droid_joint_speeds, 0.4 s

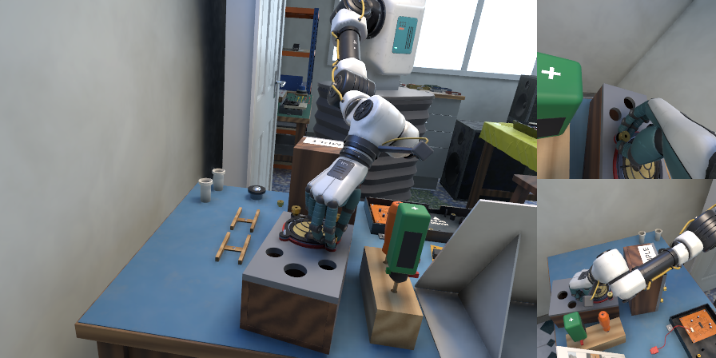R joints 44 26 41 -14 -68 62, 547 -584 134, 0 0 -100, 27 -96 0, 10, tips 15 34 124, 24 60 125, 6 59 125, -10 41 64, -21 39 57. Torso joints 440. Base. Camera 986 -962 456, -82 45 -36, 46 89 7

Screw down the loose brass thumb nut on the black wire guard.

[0.00, 0.00, -0.01, 0.00, 0.00, 0.00, 1.00, 0.001, 0.010, -0.002, -0.002, -0.006, -0.001, -0.001, -0.004, -0.001, 0.000, 0.000, -0.010, 0.000, 0.000, -0.002, 0.000, 0.000, 0.000, 0.000]
